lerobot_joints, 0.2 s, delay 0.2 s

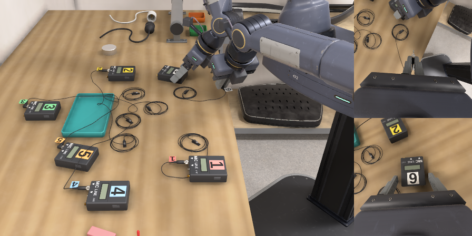R joints 51 48 13 140 29 -67 161, 299 -414 25, 32 -52 -79, -85 -53 0, 83. L joints 3 90 63 100 95 -51 -13, 322 -202 89, -16 -51 -84, -95 30 0, 7. Torso joints 568. Camera 943 403 586, -50 -64 -58, -79 61 0
{"right_j1.pos": 50.9, "right_j2.pos": 47.7, "right_j3.pos": 13.4, "right_j4.pos": 140.0, "right_j5.pos": 28.8, "right_j6.pos": -66.6, "right_j7.pos": 161.0, "right_grip.pos": 75, "left_j1.pos": 3.3, "left_j2.pos": 89.8, "left_j3.pos": 63.1, "left_j4.pos": 100.5, "left_j5.pos": 94.8, "left_j6.pos": -51.5, "left_j7.pos": -13.0, "left_grip.pos": 6, "t1.pos": 568.3}

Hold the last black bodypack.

{"right_j1.pos": 52.3, "right_j2.pos": 49.4, "right_j3.pos": 14.5, "right_j4.pos": 139.0, "right_j5.pos": 28.4, "right_j6.pos": -67.5, "right_j7.pos": 160.1, "right_grip.pos": 75, "left_j1.pos": 3.3, "left_j2.pos": 89.9, "left_j3.pos": 63.0, "left_j4.pos": 100.5, "left_j5.pos": 94.8, "left_j6.pos": -51.4, "left_j7.pos": -13.0, "left_grip.pos": 0, "t1.pos": 568.6}
